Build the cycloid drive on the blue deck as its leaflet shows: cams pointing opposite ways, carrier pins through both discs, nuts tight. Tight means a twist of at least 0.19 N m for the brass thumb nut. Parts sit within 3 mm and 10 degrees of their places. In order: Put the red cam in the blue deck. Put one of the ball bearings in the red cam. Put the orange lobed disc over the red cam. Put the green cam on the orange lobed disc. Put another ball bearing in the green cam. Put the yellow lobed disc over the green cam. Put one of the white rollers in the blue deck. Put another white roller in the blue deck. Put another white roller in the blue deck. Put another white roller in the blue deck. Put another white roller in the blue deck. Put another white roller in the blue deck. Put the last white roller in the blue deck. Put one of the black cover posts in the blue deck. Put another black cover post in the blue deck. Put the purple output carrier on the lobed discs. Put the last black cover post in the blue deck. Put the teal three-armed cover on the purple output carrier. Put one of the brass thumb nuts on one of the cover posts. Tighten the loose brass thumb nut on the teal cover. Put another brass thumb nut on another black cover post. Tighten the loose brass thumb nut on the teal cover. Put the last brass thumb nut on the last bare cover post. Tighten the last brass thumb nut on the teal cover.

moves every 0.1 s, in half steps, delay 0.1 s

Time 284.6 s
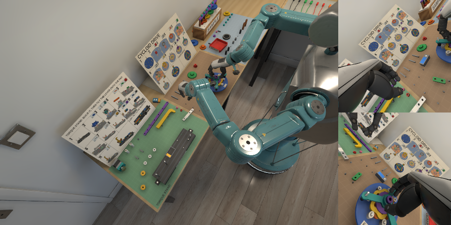C561 R542704422499600501411499545035t515519624i524570625m506570626e608653470 L498693382500600499563499422016t515469625i524437626m507437626e542646296

hold
hold
hold
R500488500
R504476499500496500500
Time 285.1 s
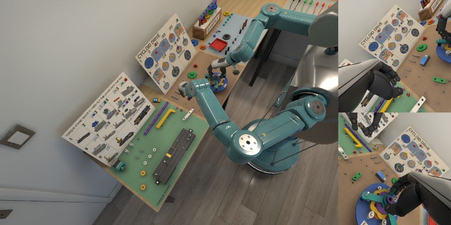C561 R542703422499600501411499545035t515521624i524571626m506572626e608653470 L498693382500600499563499422016t515469625i524437626m507437626e542646296

R518468497500480500500
R534468497500460500500i500501500
R546472497500446498500
R552478495500440498500e542490555
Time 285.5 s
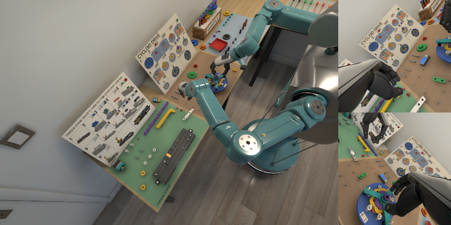C561 R548697421499600501402499522035t515521624i524572626m506572626e613650477 L498693382500600500563499422016t515469625i524437626m507437626e542646296

R549484493500442498500e542492551
R546486493500448498500
R532490495500462498500
R520494497498476498500
